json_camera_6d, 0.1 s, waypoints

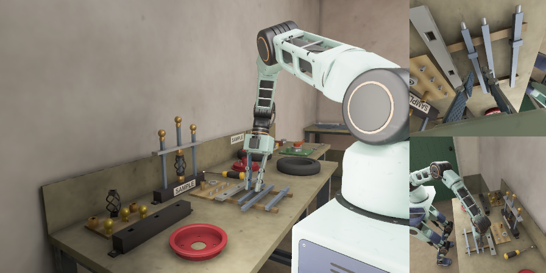R 175 176 956, -16 98 -13, 82 6 -56, 25. Base. Camera 369, -3 -99 -15
{"arm": {"position": [0.175, 0.176, 0.956], "rotation": [0.543, 0.198, 0.816, 0.824, 0.061, -0.563], "gripper": 0.025}, "base": [0.000, 0.000, 0.000]}

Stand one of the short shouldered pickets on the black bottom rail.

{"arm": {"position": [0.176, 0.187, 0.959], "rotation": [0.539, 0.203, 0.818, 0.827, 0.059, -0.559], "gripper": 0.025}, "base": [0.000, 0.000, 0.000]}
